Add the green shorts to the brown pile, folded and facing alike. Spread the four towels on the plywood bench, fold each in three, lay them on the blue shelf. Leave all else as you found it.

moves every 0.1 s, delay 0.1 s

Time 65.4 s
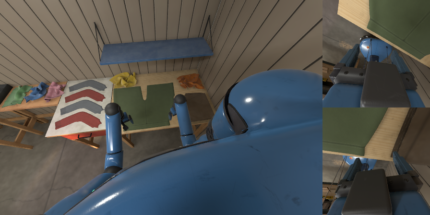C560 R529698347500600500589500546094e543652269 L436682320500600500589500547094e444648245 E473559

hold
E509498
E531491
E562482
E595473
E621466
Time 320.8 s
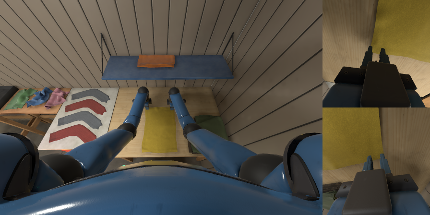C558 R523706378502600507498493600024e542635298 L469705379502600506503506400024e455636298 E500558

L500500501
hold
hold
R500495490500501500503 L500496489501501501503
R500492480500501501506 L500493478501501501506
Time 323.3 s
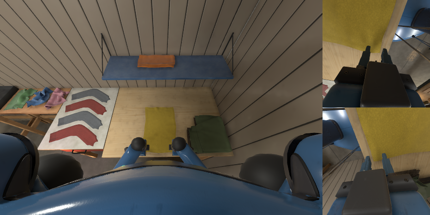C558 R524707289500600507500493600034e573647222 L470707289500600507500507400035e429645216 E500558

hold
hold
R500502499 L500502499
R500504500 L500505500
R500507500 L500508500
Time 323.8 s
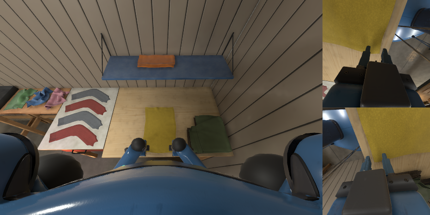C558 R524708289500600507500493600034e573647222 L470708289500600507500507400035e429646216 E500558

R500509501 L500509500
R501509500 L500508500
R500506500 L500506500
hold
hold
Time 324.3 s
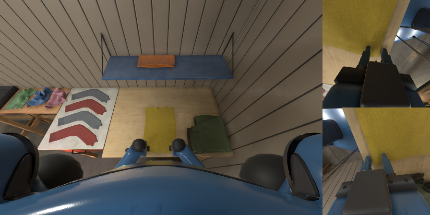C558 R524712289500600507500493600034e573647222 L470712289500600507500507400035e429646216 E500558

hold
R500500500 L500501500
R500501500
R500502500 L500501500
L500501501
L500501501
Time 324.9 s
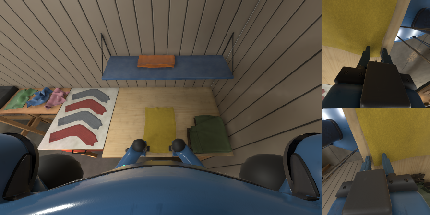C558 R524712289500600507500493600034e573647222 L470712289500600507500507400035e429646216 E500558

R500500500 L500501500
R500501501500500499494 L500501500500500500493
R500502502 L500501501
R500501503500500500489 L500501503500500500490
R501500503 L500501503
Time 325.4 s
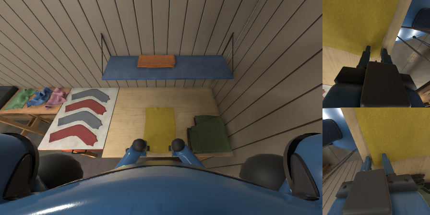C558 R524713290501600507500493600033e572647223 L470713289500600507500507400033e430646217 E500558

R501500502500500500490 L500502502500500500490
R500501502 L500502502
R500502503500500500495 L500502502500500500496
R500502504 L500502503
R500501503500500500497 L500502503499500500496
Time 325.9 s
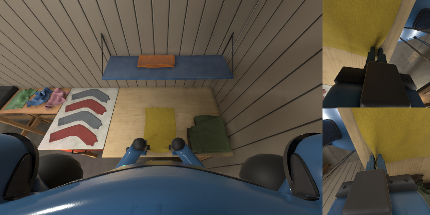C558 R524713291500600507500493600011e571648223 L470713291500600508500508400011e431646218 E500558

R500501503 L500502503
R500502503 L499502503
R500502503500500500495 L499502503
R500501503 L500502502
L500502502
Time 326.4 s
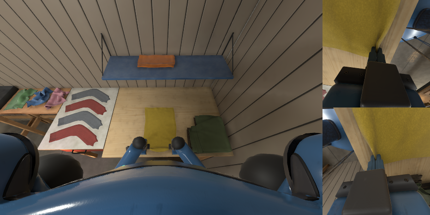C558 R524713293500600507500493600004e570648224 L470713292500600507500507400007e432647218 E500558

hold
hold
R500502501
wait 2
R500494502501500500500 L500494502501500500500
R500484505 L500484505502500500500
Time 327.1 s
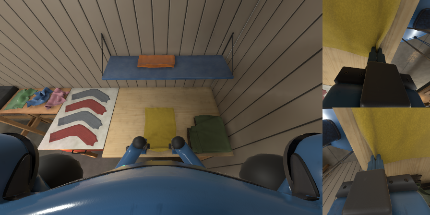C558 R524712293500600507500493600004e570648224 L470713293500600507500507400006e432647218 E500558

R500474509502500500500 L500474510503500500500
R500467514503500500500 L500467514503500501500
R500467520503500500500 L500467520503500501500
R500471526503500500500 L500471526503500500500
R500478531 L500478532
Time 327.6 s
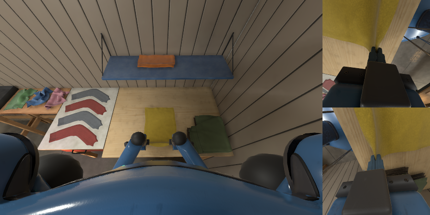C558 R524697301500599512499488599004e566650228 L470697301500599513500513401006e436649223 E500558

R500483535501500500500 L501483535
R500488537500500500500 L500488537499500500500
R500492538498500499500 L500493537497500500500
R500499537494500499500 L500499536494500501500
R500504536491500500500 L500504536492500501500
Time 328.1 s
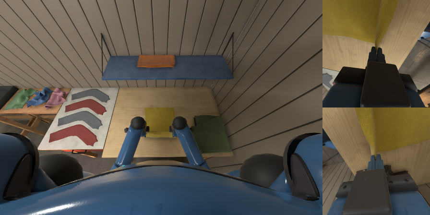C558 R524690320500600510499490600004e554652246 L470690320500599510501510401006e446652243 E500558

R500509533488500500500 L500509534489500500500
R500513530486500500500 L500513531486500500500
R500516525485500500500 L500515525484500500500
R500517520484500500500 L500517520484500500500
R500517515484500500500 L500517515484500500500
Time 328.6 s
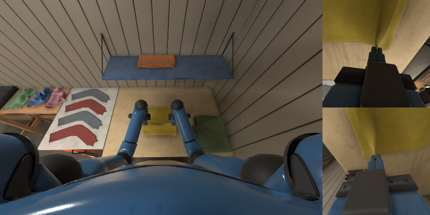C558 R524697336500599484499516599004e547648272 L469697336500599484500484401006e452649270 E500558

R500517511484500500500 L500517511484500500500
R500517508484500500500 L500517508484500500500
R500516506484500500500 L501517506485500500500
R500513504487500500500 L500513505488500500500
R500509503491500500500 L499509503491500500500
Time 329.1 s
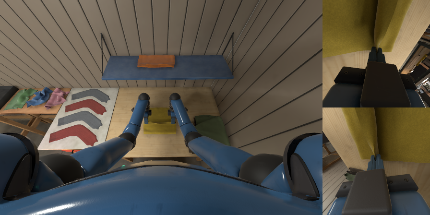C558 R524706342500589455499545589004e543638294 L470706342500590456500456410006e455639292 E500558

R500504501
L500501499499500500500
hold
hold
R500500500499500500500
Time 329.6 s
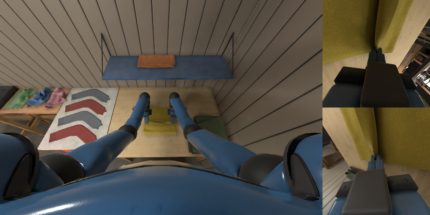C558 R524708343500587450499550587004e542636297 L469708342500587450500450413006e456637296 E500558

R500501500499500500510 L500500500500500500504
R500500500500500500506
R500499499500501500516 L501499500500500500514
hold
R501500499499500500526 L500499499500500500517
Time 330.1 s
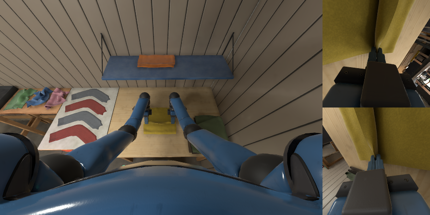C558 R524708342500587450500550587009e542636297 L470708342500587450500450413020e456637295 E500558

R501500499 L500499499
hold
hold
L500499500
hold
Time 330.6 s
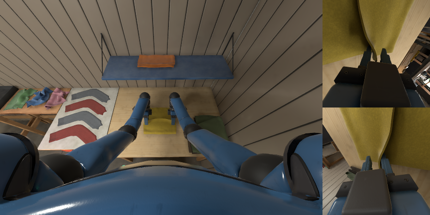C558 R524708342500586449500551586030e542636297 L470708342500587450500450413030e456637295 E500558

hold
hold
hold
R499501501504500500500 L500501501504499500500
R499502502508500500500 L500502501508499500500
R500503501512500500500 L500504501511500500500
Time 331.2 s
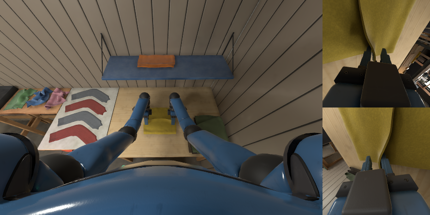C558 R524709343500590457500543590030e543638293 L470708342500590457501457410030e455639291 E500558

R500503503515500500500 L500504502515500500500
R500503504517500499500 L500504504516500500500
R500503506517500500500 L500504506516500500500
R500503510517500500500 L500503510517500500500
R500503514516500500500 L499503514516500500500
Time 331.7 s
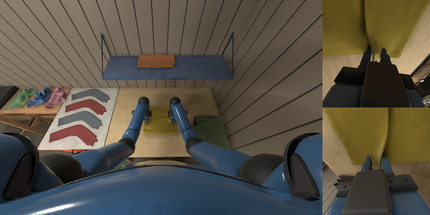C558 R524710346500599484500516599030e545646279 L470710346500599484501484401030e453646277 E500558

R500502520513500500500 L500502520513500500500
R500500526509500500500 L500500526510500500503
R500496528506500500500 L500496528507500500500
R500492527505500500503 L500492526504500500504
R500488524504500500500 L500488524503500500500
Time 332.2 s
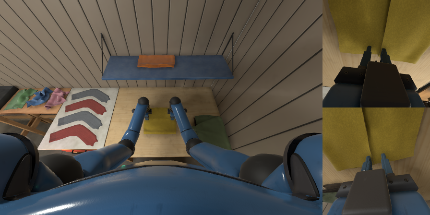C558 R524709359500600501500499600030e545644282 L470709359500600501501501400034e454645280 E500558

R499486522503500500500 L499486523503500500500
R498486523502500500500 L498487523
R498489524 L498488524502500500500
R498491525501500500500 L498490525
R498492525 L498492525501500500500
